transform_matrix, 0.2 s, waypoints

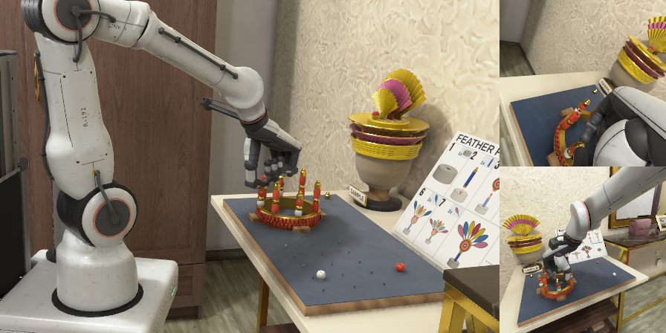R 359 348 104, 0 0 -100, 60 80 0, 2, tips 26 49 155, 26 81 156, 9 63 103, -14 58 92, -30 57 83. Camera 378 -963 527, -4 96 -27, 100 6 6
matrix: -0.797 0.603 -0.004 0.359 0.603 0.797 0.002 0.348 0.004 0.000 -1.000 0.104; gripper: 0.002; thumb: 0.026 0.049 0.155; index: 0.026 0.081 0.156; middle: 0.009 0.063 0.103; ring: -0.014 0.058 0.092; little: -0.030 0.057 0.083

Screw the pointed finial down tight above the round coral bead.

matrix: -0.798 0.603 -0.002 0.359 0.603 0.798 0.003 0.348 0.003 0.001 -1.000 0.105; gripper: 0.006; thumb: 0.020 0.047 0.155; index: 0.030 0.083 0.156; middle: 0.009 0.063 0.102; little: -0.030 0.057 0.082
